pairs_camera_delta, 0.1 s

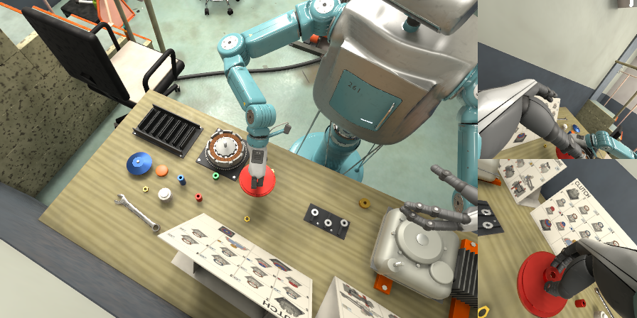R 61 60 912, 0 45 89, -14 88 -44, 28, tips 15 24 124, 23 67 125, 7 66 125. L 363 58 542, -70 -48 53, 70 -60 37, 96, tips 15 12 123, 21 -106 124, 4 -106 125. Base. Camera 977, -1 -44 -90

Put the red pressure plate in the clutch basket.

R: position x=-25 y=-40 z=+0 rotation rx=+0.1 ry=+0.1 rz=+0.0 grip=-15 thumb thumb_x=+2 thumb_y=+21 thumb_z=-6 index index_x=-1 index_y=-11 index_z=-3 middle middle_x=-1 middle_y=-9 middle_z=-4 | L: position x=+0 y=+0 z=+0 | base forward=+0 left=+0 turn_left=+0.0
